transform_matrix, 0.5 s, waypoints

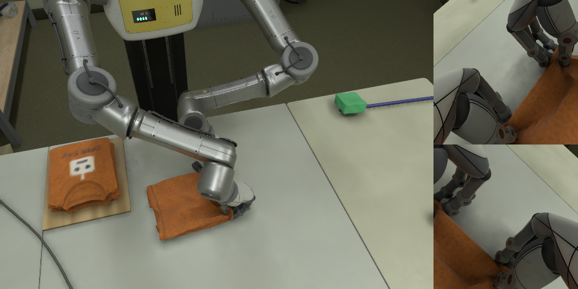R 654 52 20, 0 -21 -98, -19 96 -20, 4, tips 16 34 135, 29 52 135, 6 57 136, -11 53 132. L 525 50 19, 0 -21 -98, -40 -90 19, 3, tips 16 -37 135, 21 -57 136, 7 -57 135, -11 -53 132. Base. Camera 1101 -144 905, -60 21 -77, 32 95 0
right matrix: -0.982 -0.189 -0.001 0.654 -0.185 0.961 -0.208 0.052 0.040 -0.204 -0.978 0.020; gripper: 0.004; thumb: 0.016 0.034 0.135; index: 0.029 0.052 0.135; middle: 0.006 0.057 0.136; ring: -0.011 0.053 0.132
left matrix: 0.919 -0.395 0.001 0.525 -0.386 -0.898 -0.209 0.050 0.084 0.191 -0.978 0.019; gripper: 0.003; thumb: 0.016 -0.037 0.135; index: 0.021 -0.057 0.136; middle: 0.007 -0.057 0.135; ring: -0.011 -0.053 0.132
base: 0.000 0.000 0.000

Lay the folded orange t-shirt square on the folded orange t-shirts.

right matrix: -0.982 -0.189 -0.001 0.655 -0.186 0.964 -0.190 0.050 0.037 -0.187 -0.982 0.035; gripper: 0.000; thumb: 0.020 0.066 0.123; index: 0.021 0.039 0.129; middle: 0.006 0.046 0.131; ring: -0.011 0.052 0.131
left matrix: 0.919 -0.394 -0.002 0.525 -0.387 -0.902 -0.193 0.047 0.074 0.178 -0.981 0.034; gripper: 0.000; thumb: 0.019 -0.065 0.124; index: 0.021 -0.040 0.129; middle: 0.006 -0.048 0.131; ring: -0.011 -0.052 0.132
